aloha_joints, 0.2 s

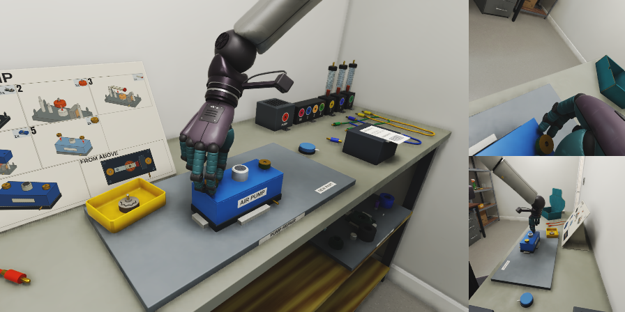R joints -3 78 33 69 1 52 -118, 483 283 98, 1 1 -100, -68 73 0, 30, tips 15 24 125, 24 70 126, 6 70 126, -10 40 66, -22 39 60. Torso joints 887. Camera 72 455 369, 80 -41 -45, -43 -90 5
[-0.061, 1.369, 0.570, 1.211, 0.019, 0.915, -2.056, 0.32, 0.015, 0.024, 0.125, 0.024, 0.070, 0.126, 0.006, 0.070, 0.126, -0.010, 0.040, 0.066, -0.022, 0.039, 0.060, 0.887]

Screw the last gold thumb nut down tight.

[-0.201, 1.456, 0.569, 0.950, -0.163, 1.298, -2.333, 0.19, 0.015, 0.030, 0.125, 0.024, 0.064, 0.126, 0.006, 0.064, 0.126, -0.010, 0.040, 0.066, -0.021, 0.039, 0.059, 0.887]
